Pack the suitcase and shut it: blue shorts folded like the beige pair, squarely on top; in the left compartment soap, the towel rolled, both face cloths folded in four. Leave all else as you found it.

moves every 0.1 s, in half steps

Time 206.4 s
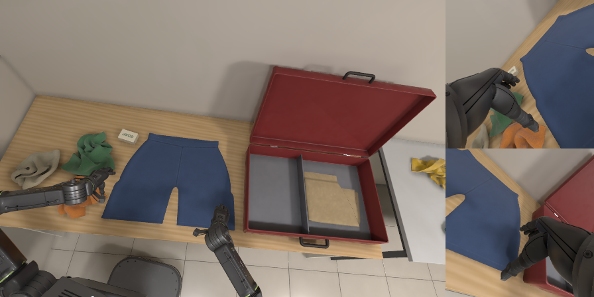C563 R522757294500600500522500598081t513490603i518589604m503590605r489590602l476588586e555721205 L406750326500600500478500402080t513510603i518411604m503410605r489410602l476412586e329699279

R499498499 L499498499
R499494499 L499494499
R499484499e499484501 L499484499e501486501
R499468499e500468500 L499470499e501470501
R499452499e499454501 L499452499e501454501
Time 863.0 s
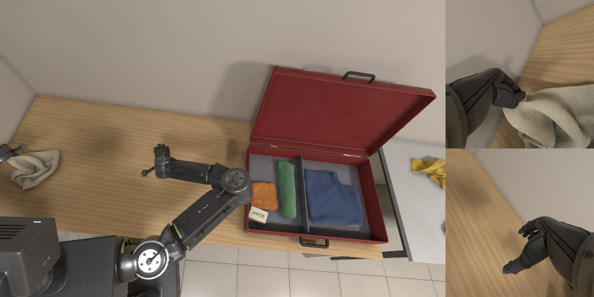C563 R458745355497599510470490595069t513499605i518579605m503580605r489580602l477581589e532674303 L292769360500600501576501435000t518455600i513452605m504459602r490458603l476456592e303687278

R526496481t500505500i500496500l500499500e530516467 L547438486503520503500
R528496480500496500500t501516500i500491500m500495500e525520466 L547436486504520504500
R526496481500496500500t500499500i500500499m500499500e527522464 L547438486503520503500t499484490m500502499
R526496481500496500500t500496499i500504500m500501500e524518464 L547438486504520502500l500501500
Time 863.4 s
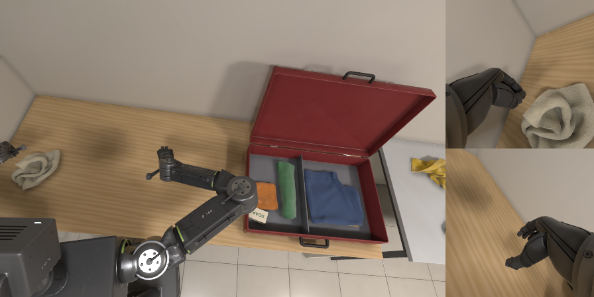C563 R462744352497599510468490594052t513510606i518572606m503576605r489580602l478577591e536676297 L300759358497600503569504427000t518454599i516451606m504461601r490458603l476456592e300682273

R528496483500496500500 L546438488504522502500
R528498480500496500500t500495499i500503500l499503499 L546438488504522502500t498484490
R526496481500496500500 L549438488503520503500i500519492l501499500
R526496481500496500500 L550440489503520503500
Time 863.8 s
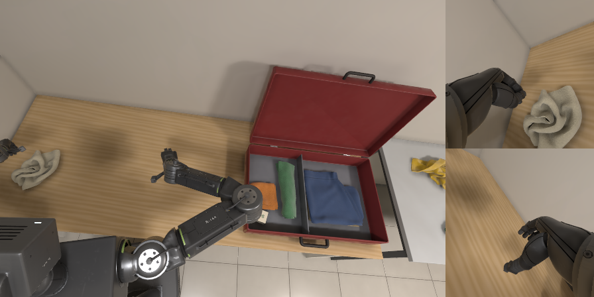C563 R466744350496599510466490593066t513500605i518578605m503579605r489580602l477579590e540678291 L307749356497600506560507420000t519454599i518450606m504462601r490458603l477457592e298679268

R526496481500496500500 L551440491504520504500t498484490
R526496481 L554442494504520502500t497490495i494515494m500499501
R526496481503498500500 L558444495504520502500t500505503i496500500m500497502e500480497
R526496481 L560448497504518502500t499514507i498494502m500495503e503476503
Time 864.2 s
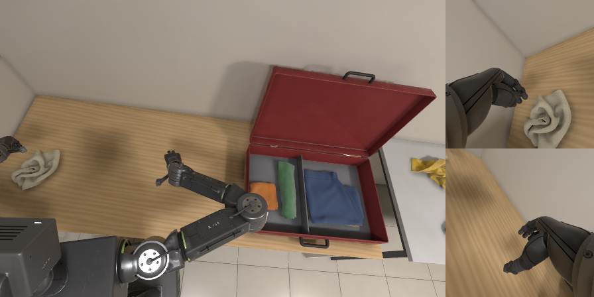C563 R471743347496599510464489593066t513500605i518578605m503579605r489580602l477580590e543679284 L316740356496600508550510414000t513447596i519461602m504460602r490458603l477456592e297676266

R526496481504500502500 L564450498504518502500t499516508i500494502
R526496481 L565450500504518502500i501495501
R528494480 L566450501506518500500m499495502
R528494480503500500500 L566450501506518500500t499515507i501495500
